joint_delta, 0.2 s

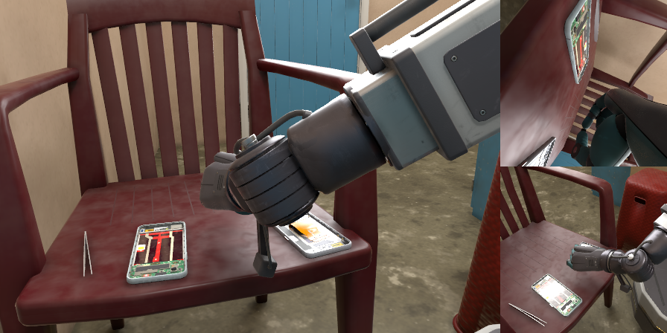R joints -33 58 17 -83 -61 43, 558 89 491, 23 -87 -44, 97 26 1, 0, tips 18 37 104, 20 57 104, 7 33 77, -8 30 70, -17 31 62. Torso joints 353. Camera 186 525 719, 61 -73 -29, -77 -63 -3

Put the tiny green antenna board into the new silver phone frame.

R503488507492503514501t500502499i500497498m500500500r500499499l501500500
